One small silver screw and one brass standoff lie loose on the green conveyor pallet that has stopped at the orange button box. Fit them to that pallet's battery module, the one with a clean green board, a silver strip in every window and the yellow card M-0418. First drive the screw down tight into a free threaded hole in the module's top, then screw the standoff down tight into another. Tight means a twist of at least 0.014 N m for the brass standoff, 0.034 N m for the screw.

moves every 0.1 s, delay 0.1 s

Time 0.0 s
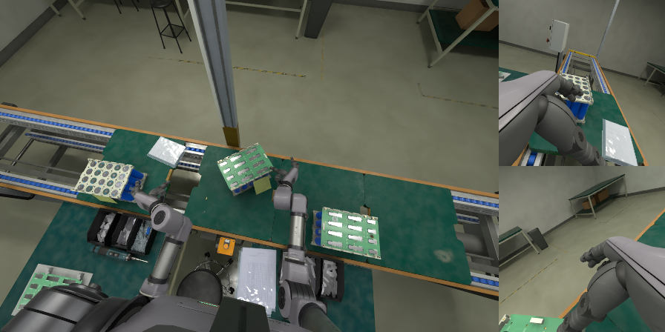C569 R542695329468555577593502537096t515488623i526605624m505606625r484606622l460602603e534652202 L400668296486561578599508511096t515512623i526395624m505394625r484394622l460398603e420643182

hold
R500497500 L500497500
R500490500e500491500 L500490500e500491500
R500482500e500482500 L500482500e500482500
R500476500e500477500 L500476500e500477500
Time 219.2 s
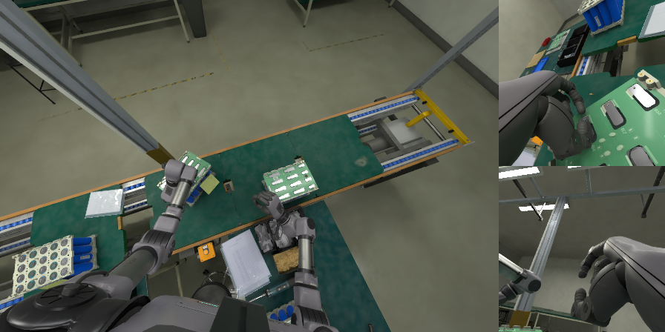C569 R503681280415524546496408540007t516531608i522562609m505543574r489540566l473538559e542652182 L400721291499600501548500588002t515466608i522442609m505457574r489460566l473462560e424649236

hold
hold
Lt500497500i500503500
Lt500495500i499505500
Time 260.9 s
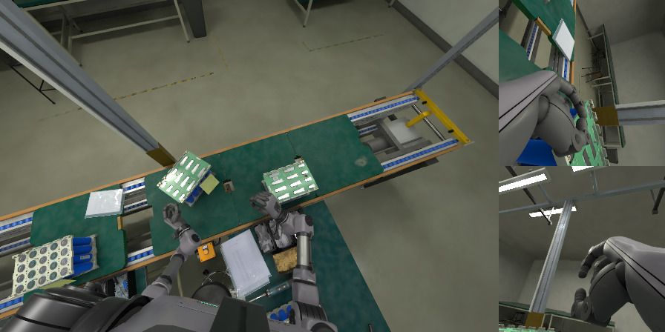C569 R499681278410524537492408539007t516531608i522562609m505543574r489540566l473538559e541652185 L401711280492485599591459502000t516462608i521449609m505456565r488458557l472461552e421647190

L510502506497517510500
L511503506496517510500
L510503506496517510500
L510504505497515509500
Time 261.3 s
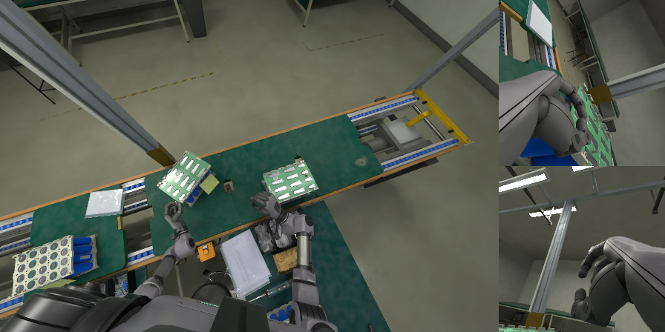C569 R499681278410524537492408539007t516531608i522562609m505543574r489540566l473538559e541652185 L407713283517490598594472481000t516462608i521449609m505456565r488458557l472461552e416646191

L508504504497512507500
L506502503498508504500
L503501501499504502500
hold
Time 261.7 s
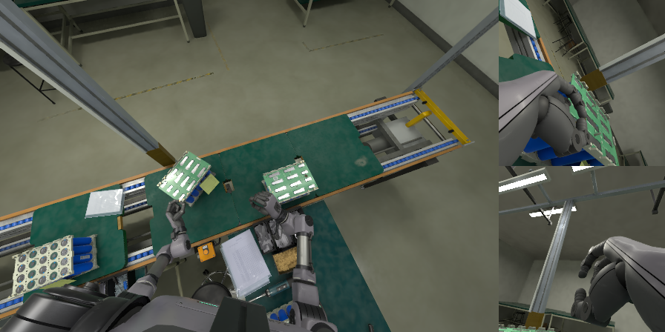C569 R499681278410524537492408539007t516531608i522562609m505543574r489540566l473538559e541652185 L411714284532496595592479468000t516462608i521449609m505456565r488458557l472461552e412646193

hold
hold
L500501500
L500502500
L500502500
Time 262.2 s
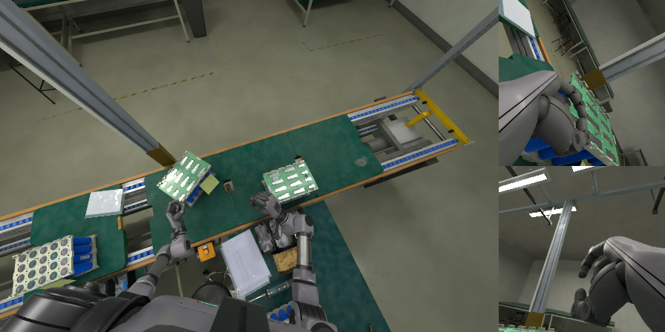C569 R499681278410524537492408539007t516531608i522562609m505543574r489540566l473538559e541652185 L411714284532496595592479468000t516462608i521449609m505456565r488458557l472461552e412646193

L500502500
L500502500
L500502500
L500502500
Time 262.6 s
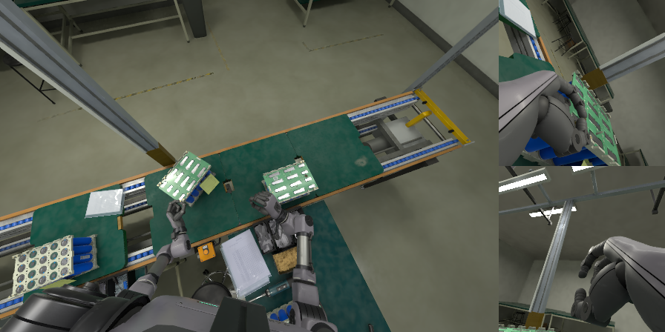C569 R499681278410524537492408539007t516531608i522562609m505543574r489540566l473538559e541652185 L411715284532496595592479468000t516462608i521449609m505456565r488458557l472461552e412646194

hold
L500501500
hold
hold
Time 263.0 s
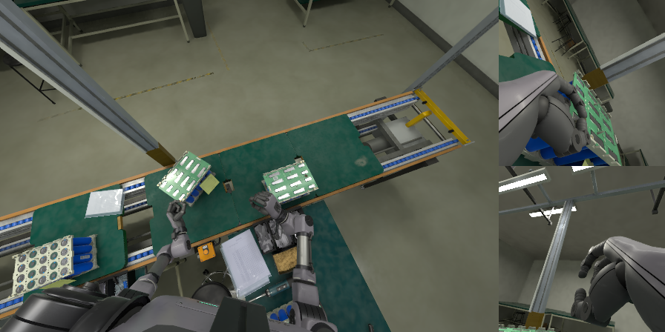C569 R499681278410524537492408539007t516531608i522562609m505543574r489540566l473538559e541652185 L411716284532496595592479468000t516462608i521449609m505456565r488458557l472461552e413646194

L500500501500504500500
L499500501500508500500
L498501501500512500500
L499501501500513500500
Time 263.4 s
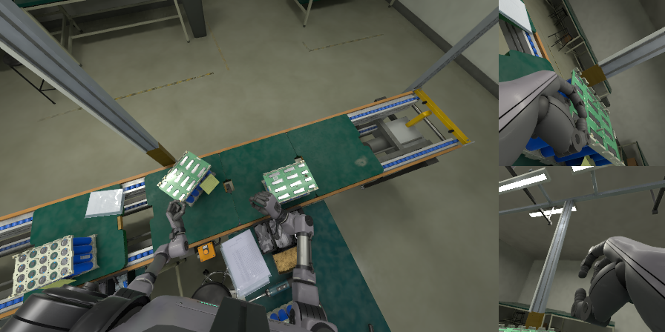C569 R499681278410524537492408539007t516531608i522562609m505543574r489540566l473538559e541652185 L411716284539496592590479461000t516462608i521449609m505456565r488458557l472461552e411646195

L499501501499513500500
L499501501499512500500
L499501501500508500500
hold
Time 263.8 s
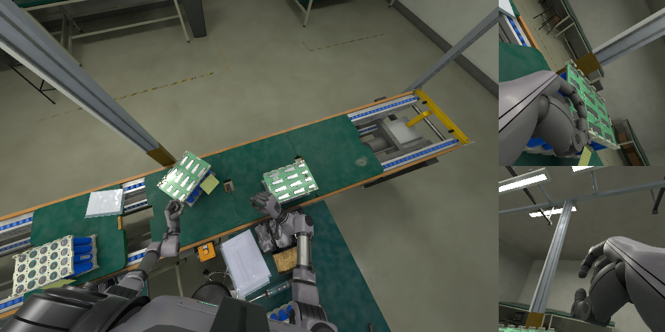C569 R499681278410524537492408539007t516531608i522562609m505543574r489540566l473538559e541652185 L411716284555496584581479446000t516463608i521450609m505456565r488458557l472461552e405644197

L500500500
hold
hold
hold
L500499500
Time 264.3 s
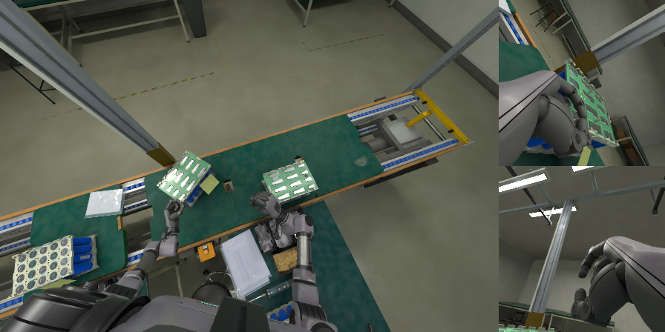C569 R499681278410524537492408539007t516531608i522562609m505543574r489540566l473538559e541652185 L411716284556496583581479445000t516463608i521450609m505456565r488458557l472461552e404644198

L500498500
hold
hold
L500499501
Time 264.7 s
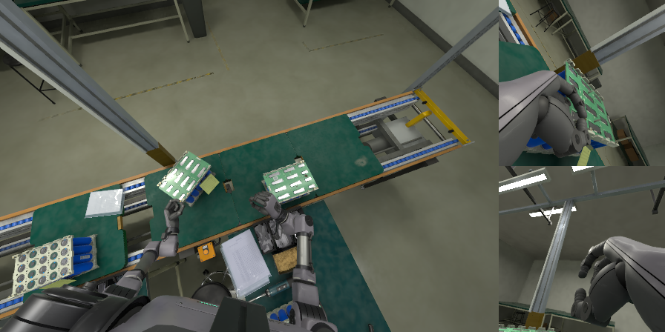C569 R499681278410524537492408539007t516531608i522562609m505543574r489540566l473538559e541652185 L411716284556496583581479445000t515463608i521449609m505456565r488458557l472461552e404644197

hold
hold
Lt501498500i500502499
L500500500t501500500i500500501
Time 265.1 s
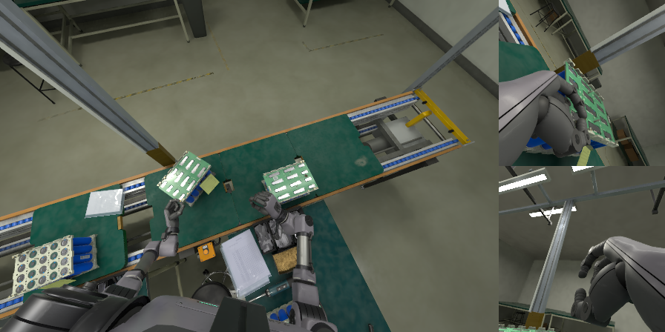C569 R499681278410524537492408539007t516531608i522562609m505543574r489540566l473538559e541652185 L411716284556496583581479445000t515463608i521449609m505456565r488458557l472461552e404644197

Lt500501500i500499500
hold
Lt500502500i500498500
Lt500502500i500498500
Lt500504500i500497500
Lt500503500i500496500m500500501r500501501l500500501
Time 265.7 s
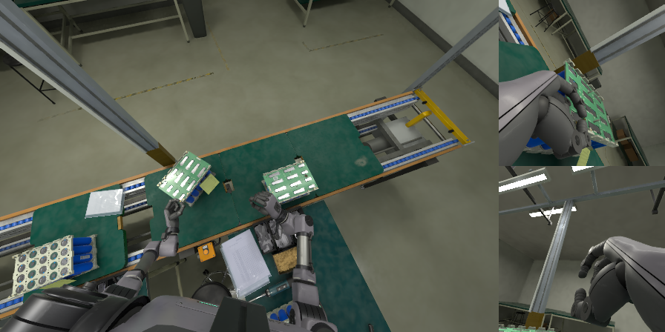C569 R499681278410524537492408539007t516531608i522562609m505543574r489540566l473538559e541652185 L411716284556496583581479445000t515465608i521447610m505456565r488458557l472461552e404644197

Lt500501500i500496500m500501505r500501505l500501504
Lt500499500i500497500m500500506r500501505l500502505
Lt500501500i500496500m500500506r500501506l500501505
Li500496500m500500505r500501504l500501504
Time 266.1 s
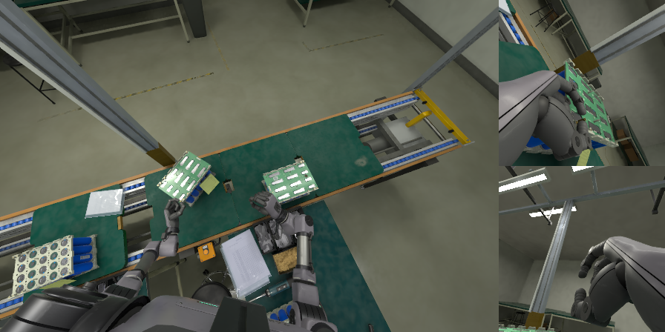C569 R499681278410524537492408539007t516531608i522562609m505543574r489540566l473538559e541652185 L411716284556496583581479445002t515467608i522443610m505457570r489459562l473462556e404644197

Lm500500503r500501503
Lr500500502
L499498499
L498494498
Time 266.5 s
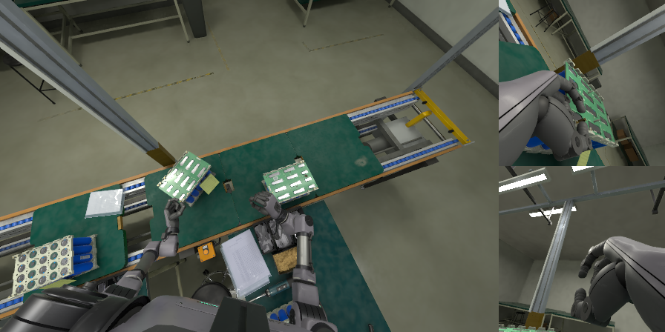C569 R499681278410524537492408539007t516531608i522562609m505543574r489540566l473538559e541652185 L411716284556496583581479445005t515468608i522439610m505457574r489460566l473463559e404644197

L497489496
L496485494
L495486492501499496500
L496490493503497488500
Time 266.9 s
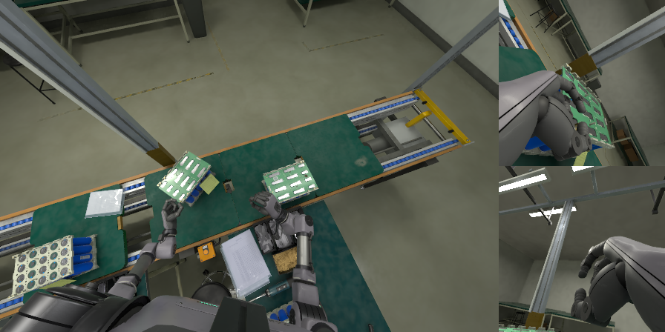C569 R499681278410524537492408539007t516531608i522562609m505543574r489540566l473538559e541652185 L409711282555496583581478445005t515468608i522439610m505457574r489460566l473463559e401641193

L497492494505494478500
L498491494507492469500
L497490492509490464500
L498490492511489462500
